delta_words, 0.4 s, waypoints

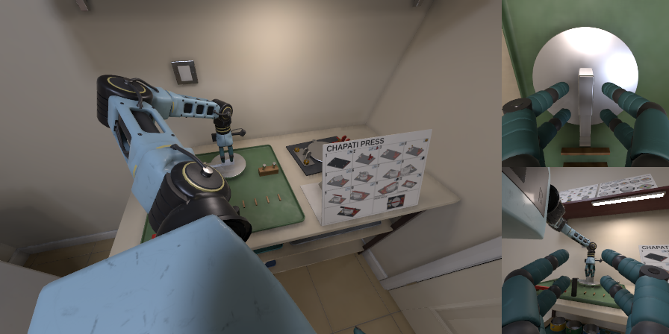R 190 444 -31, -45 -50 74, 87 -5 50, 36, tips 19 -26 131, 19 26 131, -19 26 131, -19 -27 131. L -111 512 569, 0 100 -1, 21 -1 -98, 37, tips 19 26 131, 19 -27 131, -19 -26 131, -19 27 131. Base. Head 63 46. Camera 1414, 0 72 70, 100 0 0

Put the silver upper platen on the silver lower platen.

R right 0 open 1t500500500i500500500m500500500r500500500 L left 1 down 20 near 1 tipaway 0 open 1t500501500i500500500m500499500r500500500 B500500500
